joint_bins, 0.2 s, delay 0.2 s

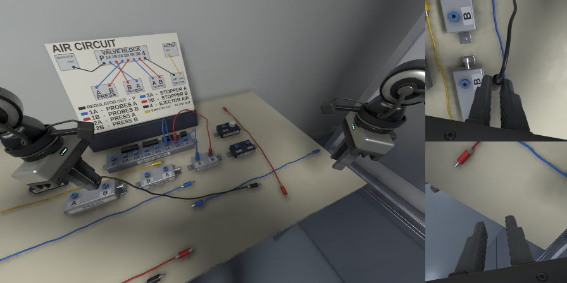R joints 107 74 -107 117 -87 87 -27, 374 -325 153, 0 0 -100, 93 -36 0, 24. L joints 121 83 -124 130 -82 78 -42, 317 287 143, 1 -18 -98, -100 -5 0, 12. Torso joints 450. Base. Head 0 45. Camera 121 1 475, 71 0 -71, 0 -100 0

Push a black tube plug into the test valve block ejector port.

128 128 128 128 128 128 128 55 125 120 129 130 127 123 136 0 128 128 128 128 128 128
